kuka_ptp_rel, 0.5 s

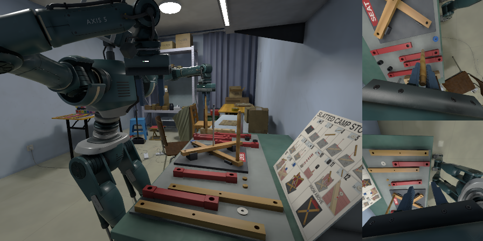R joints 115 68 -93 111 116 -100 -56, 377 -281 336, -6 18 -98, -97 -24 2, 43. L joints 125 71 -119 107 -79 91 -82, 416 371 263, 1 1 -100, -91 42 0, 14. Torso joints 425. Base. Camera 604 -720 375, -31 93 -19, 95 31 -3

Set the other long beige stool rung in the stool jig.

R: PTP_REL {A1 0.01, A2 0.00, A3 0.00, A4 0.12, A5 -0.01, A6 0.04, A7 0.10}
L: PTP_REL {A1 -0.73, A2 -7.18, A3 1.31, A4 13.59, A5 2.50, A6 -5.05, A7 15.02}
L: GRIP(0.0)
